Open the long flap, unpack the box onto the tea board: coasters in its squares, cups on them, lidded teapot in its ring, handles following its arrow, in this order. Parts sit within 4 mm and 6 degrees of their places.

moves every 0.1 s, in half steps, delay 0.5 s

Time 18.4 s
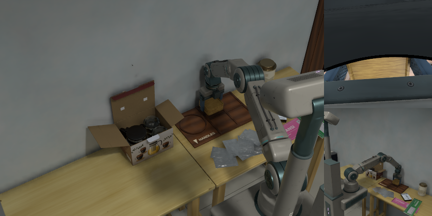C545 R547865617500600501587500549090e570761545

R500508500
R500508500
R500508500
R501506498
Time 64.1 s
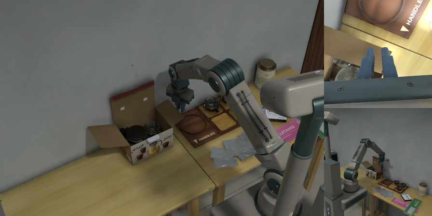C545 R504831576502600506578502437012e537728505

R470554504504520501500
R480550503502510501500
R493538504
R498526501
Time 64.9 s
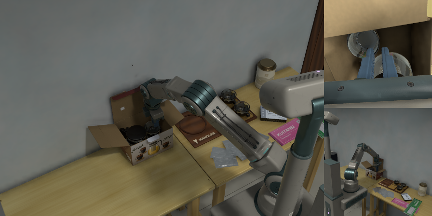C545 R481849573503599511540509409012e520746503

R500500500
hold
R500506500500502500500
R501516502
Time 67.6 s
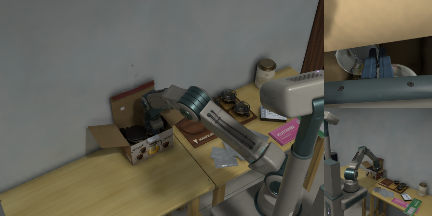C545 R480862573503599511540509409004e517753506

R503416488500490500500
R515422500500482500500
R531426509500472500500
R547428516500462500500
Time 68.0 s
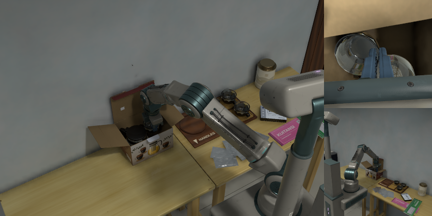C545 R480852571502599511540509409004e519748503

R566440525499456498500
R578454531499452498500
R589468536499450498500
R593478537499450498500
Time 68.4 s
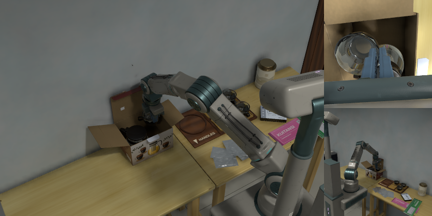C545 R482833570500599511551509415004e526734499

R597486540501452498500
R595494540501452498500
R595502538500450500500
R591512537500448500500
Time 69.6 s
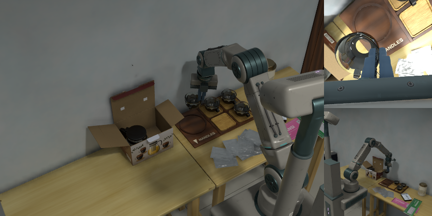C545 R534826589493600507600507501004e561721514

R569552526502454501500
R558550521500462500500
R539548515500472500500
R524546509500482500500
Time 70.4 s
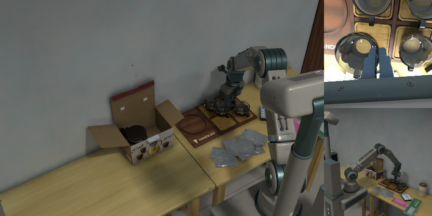C545 R565848600490600500576507565004e583733532

R502500499
hold
R500500500
R498508499500498500500
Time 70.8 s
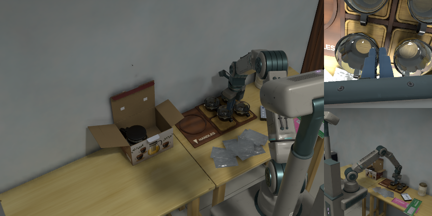C545 R567855601490600500572507569004e585738536

R496518499500496500500
R498520499500496500500
R498516499
R500510500
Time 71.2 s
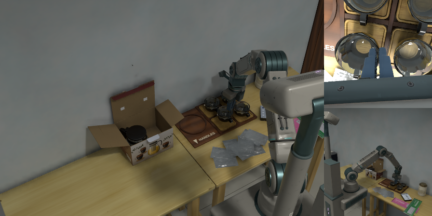C545 R567855601490600500572507569004e585738536

R500508500
R500506500
R500504500500500500510
R500502500500500500508
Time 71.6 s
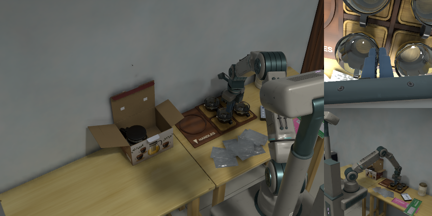C545 R567858601490600500571507570004e585741537

hold
hold
hold
hold
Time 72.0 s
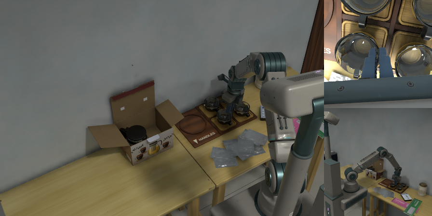C545 R567860601490600500571507570014e585741538

hold
R502486501
R502474501
R501462498500502500500
R495458494498506499500
R482454489499514498500
R465454484499524498500
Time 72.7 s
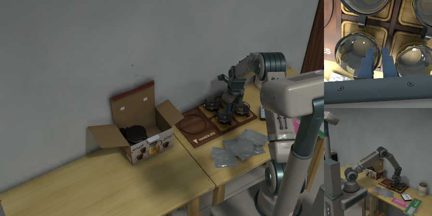C545 R567860601490600500571507570012e585742538

R445454474497538497500
R430458467497548497540
R421460465497552495540
R419464464497552497540
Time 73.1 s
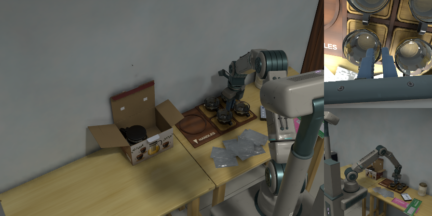C545 R566852600491600500573507568012e585737535

R421468465499554498540
R421470463498556499536
R419472462498554499500
R419474462498554499500
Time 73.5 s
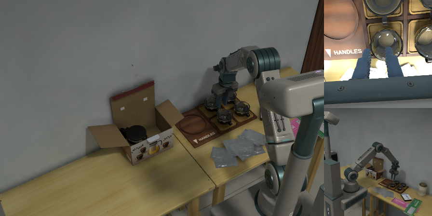C545 R552842594494600501592506540052e572729527

R417478463499554502500
R415480461499554502500
R415486461499554502500
R414492460500554500500
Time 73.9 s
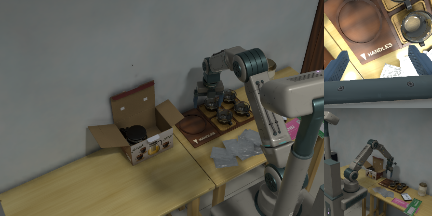C545 R535835586495600502600505501100e560725518

R414498460499554502500
R414500460501554502500
R415502463501554502500
R414504460501554504500
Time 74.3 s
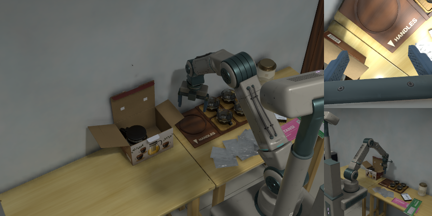C545 R518831579495600503593505463100e549723510

R411504462501554504500
R413504462500554506500
R411508464500554506500
R412510466500552506500
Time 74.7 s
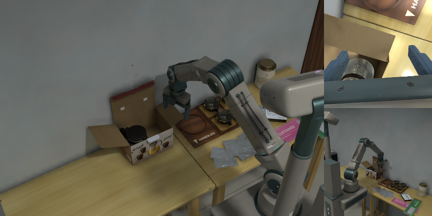C545 R502831572496600505575506434100e540725504

R418516472500546506500
R427520479500540506500
R443524488501532504500
R455526489501524502500
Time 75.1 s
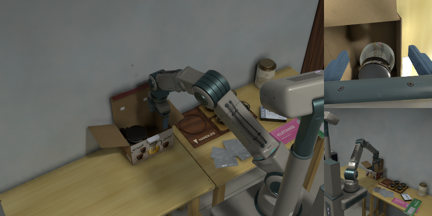C545 R481832563495600507538509408100e527731495

R473522494501516502500
R485514496501510502500
R494506498
hold
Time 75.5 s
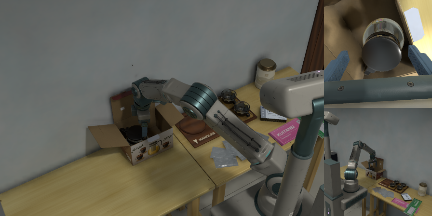C545 R465836559494599509510510401100e517739491

hold
hold
R500508500497502497500
R498518499494504492500
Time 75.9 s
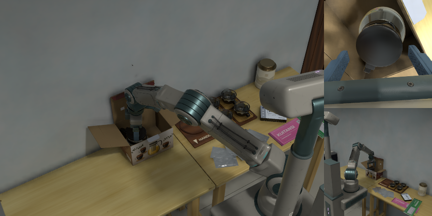C545 R461839558494599511501511401100e514743490

R499530502490508491500
R501532502487510494500
R503534503487510496500
R503534503490508497500
R502538501
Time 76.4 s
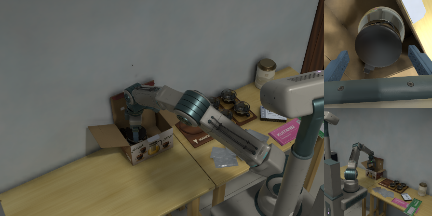C545 R461841558497600509500509400100e513746491

R500538500
R500530500
R500518500
R502508501
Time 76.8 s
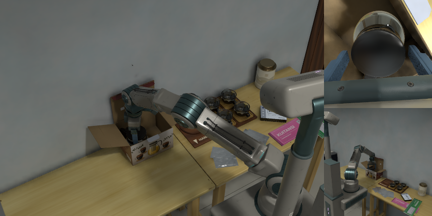C545 R461848559501600500493500400100e512753496

hold
hold
R500500500500500500488
hold
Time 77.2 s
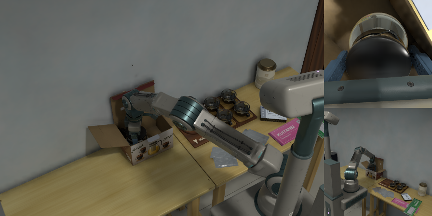C545 R461854558501600500493500400100e511757497

hold
hold
R500500500500500500491
hold
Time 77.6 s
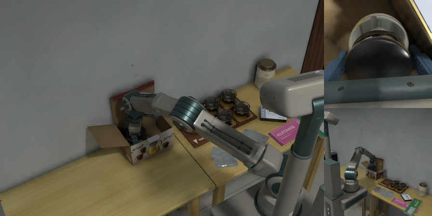C545 R461855559501600500493500400094e511757497

hold
R504500501500496500500
R509498505500490500500
R516498511500480500500
R523496515500468500500
R528496518500456500500
R531496522500446500500
R536496521500436500500
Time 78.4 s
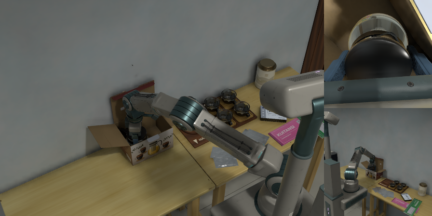C545 R462855559501600500496500400094e511756498

R536496521500430500500
R532496520500428500500
R526498518500430500500
R521498514500434500500
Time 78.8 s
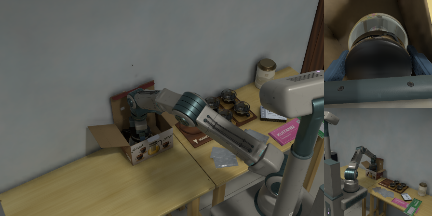C545 R467855562500600500526500403094e514754501

R518498509500440500500
R511498505498450499500
R506496502500462500500
R504496501500474500500
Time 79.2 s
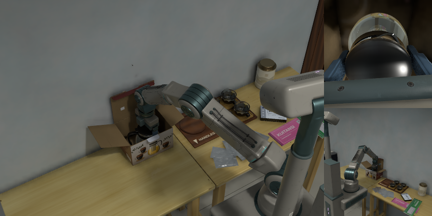C545 R474855566500600500570500429094e520750507

R502498501500484500500
hold
R500498500500498500510
R500498500500500500506
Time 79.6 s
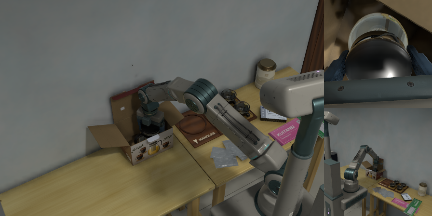C545 R476855568500600500590500457094e523749510

hold
hold
R502498501
R501488498500502500500
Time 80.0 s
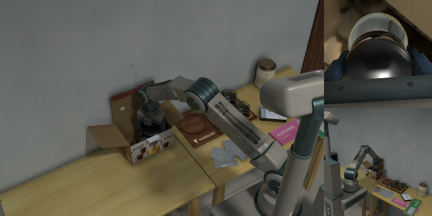C545 R477855568500600500594500466101e524748511

R501478498500504500500
R499464498500508500500
R497456495500516500500
R493454494500526500500
R492458491500532500500
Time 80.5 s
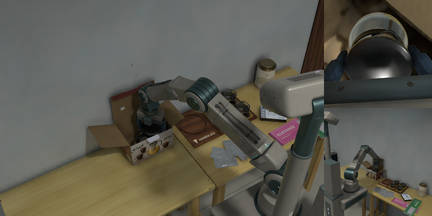C545 R477854568500600500594500466100e524748510

R492468491500536500500
R493474490500536500500
R494484492500528500500
R495492494500518500500
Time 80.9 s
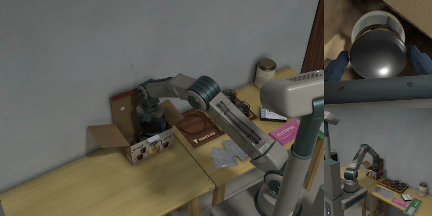C545 R476848568500600500592500460100e525745509

hold
R500498500
hold
hold
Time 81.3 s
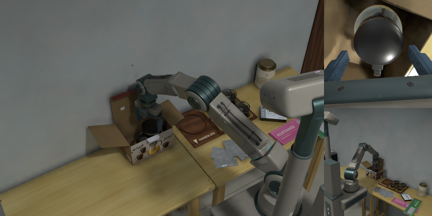C545 R475840566500600500579500439100e524742505

R492500491500500500460
R481500480500500500460
R470502466500500500460
R465504461500500500468
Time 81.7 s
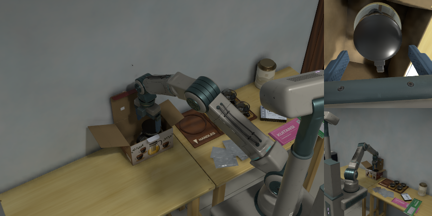C545 R474839565500600500574500433100e523741504

R469508462
R475512470500502500500
R481520480
R485528485
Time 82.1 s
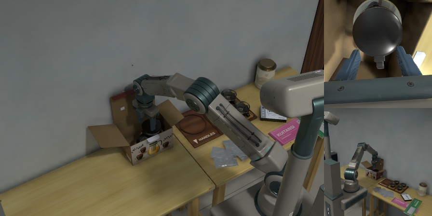C545 R471839561500600500574500433039e522741501

R490542491
R497556495
R501564498
R500562500
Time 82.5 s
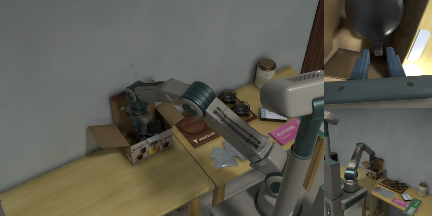C545 R465842555500600500573500432028e519743498

R500546500
R500530500
R500512500
hold
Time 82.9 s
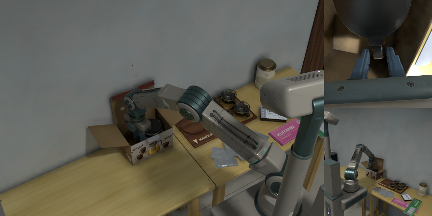C545 R464851554500600500573500432028e517747499

hold
R501500498500500500472
hold
R500500500
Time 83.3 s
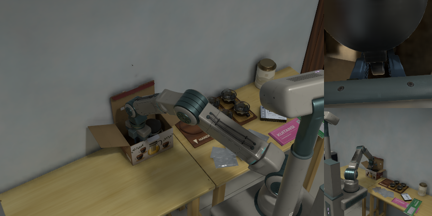C545 R464860554500600500573500432028e514752500

hold
hold
R500500500499500502500
hold
hold
